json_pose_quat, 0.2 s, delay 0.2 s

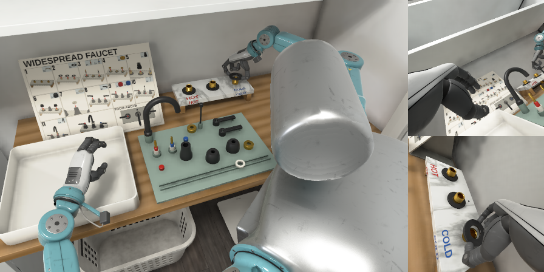R 541 -538 90, -1 0 -100, 100 6 -1, 33, tips 15 14 111, 16 79 112, 6 44 63. L 588 109 148, 35 -78 -52, -37 39 -84, 40, tips 15 -19 124, 21 -75 125, 4 -74 125. Base. Camera 81 375 709, 40 -60 -69, -82 -57 2
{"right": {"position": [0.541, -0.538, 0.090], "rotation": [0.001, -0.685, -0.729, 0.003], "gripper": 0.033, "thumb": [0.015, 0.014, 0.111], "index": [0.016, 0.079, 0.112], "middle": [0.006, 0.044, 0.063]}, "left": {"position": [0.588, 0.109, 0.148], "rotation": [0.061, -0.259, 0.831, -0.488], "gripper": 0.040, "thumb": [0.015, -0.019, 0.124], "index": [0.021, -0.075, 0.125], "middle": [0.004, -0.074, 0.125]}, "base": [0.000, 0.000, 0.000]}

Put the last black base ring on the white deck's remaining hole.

{"right": {"position": [0.540, -0.539, 0.080], "rotation": [-0.004, -0.685, -0.729, 0.010], "gripper": 0.017, "thumb": [0.015, 0.020, 0.110], "index": [0.016, 0.074, 0.111]}, "left": {"thumb": [0.014, -0.019, 0.124], "middle": [0.004, -0.075, 0.125]}}
